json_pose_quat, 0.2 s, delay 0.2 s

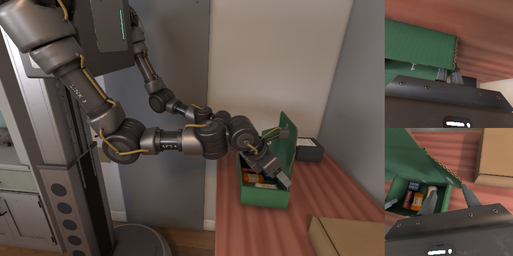R 662 -155 148, 64 20 -74, 31 -95 0, 61. L 621 101 50, 60 -5 -80, 8 100 0, 9. Base. Camera 441 -683 513, -8 92 -38, 100 8 0
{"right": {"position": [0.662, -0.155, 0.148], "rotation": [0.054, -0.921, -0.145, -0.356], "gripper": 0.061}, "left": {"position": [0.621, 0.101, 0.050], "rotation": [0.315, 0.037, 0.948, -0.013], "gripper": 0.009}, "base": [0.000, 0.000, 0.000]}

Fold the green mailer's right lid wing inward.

{"right": {"position": [0.643, -0.102, 0.149], "rotation": [0.056, -0.921, -0.147, -0.355], "gripper": 0.060}, "left": {"position": [0.621, 0.099, 0.051], "rotation": [0.316, 0.041, 0.948, -0.015], "gripper": 0.006}}
